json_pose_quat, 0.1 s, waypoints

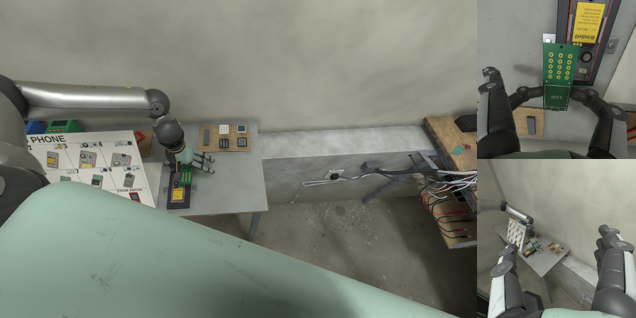R 400 -291 553, 42 90 -15, 91 -42 2, 126, tips 0 -75 145, 23 74 147, 0 74 147, -23 74 147. L 404 321 47, 1 -3 -100, -37 93 -3, 36, tips 0 28 129, 23 -93 137, 0 -25 130, -23 -92 137. Base. Head 19 60. Camera 116 21 753, 47 16 -87, 32 -95 0
{"right": {"position": [0.400, -0.291, 0.553], "rotation": [0.346, -0.636, -0.414, -0.552], "gripper": 0.126, "thumb": [0.000, -0.075, 0.145], "index": [0.023, 0.074, 0.147], "middle": [0.000, 0.074, 0.147], "ring": [-0.023, 0.074, 0.147]}, "left": {"position": [0.404, 0.321, 0.047], "rotation": [0.004, -0.188, 0.982, -0.014], "gripper": 0.036, "thumb": [0.000, 0.028, 0.129], "index": [0.023, -0.093, 0.137], "middle": [0.000, -0.025, 0.130], "ring": [-0.023, -0.092, 0.137]}, "base": [0.000, 0.000, 0.000], "head": [0.330, 1.046]}

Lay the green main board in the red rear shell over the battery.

{"left": {"position": [0.358, 0.321, 0.044], "rotation": [0.000, -0.195, 0.981, -0.014], "gripper": 0.021, "index": [0.023, -0.097, 0.133], "middle": [0.000, -0.022, 0.129], "ring": [-0.023, -0.093, 0.136]}, "base": [0.000, 0.001, 0.000], "head": [0.315, 1.032]}
